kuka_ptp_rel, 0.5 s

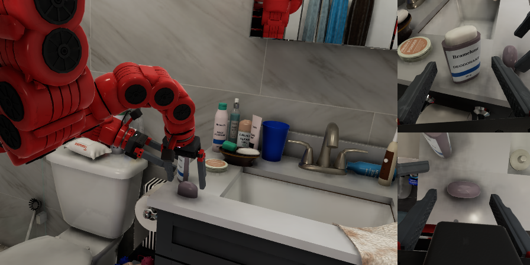R joints 12 4 -31 33 -58 -34 -47, 545 -220 935, 38 0 -92, -1 -100 0, 78. L joints -10 9 3 17 70 -23 104, 627 -146 942, 28 -89 -37, -95 -30 0, 80. Torso joints 792. Camera -229 -532 1314, 90 33 -29, 37 -93 8

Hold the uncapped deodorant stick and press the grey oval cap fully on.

R: PTP_REL {A1 1.12, A2 -0.37, A3 2.86, A4 -0.80, A5 6.25, A6 -0.04, A7 3.67}
R: GRIP(70.0)
L: PTP_REL {A1 -1.35, A2 0.74, A3 -0.65, A4 -1.18, A5 -0.90, A6 0.91, A7 -1.51}
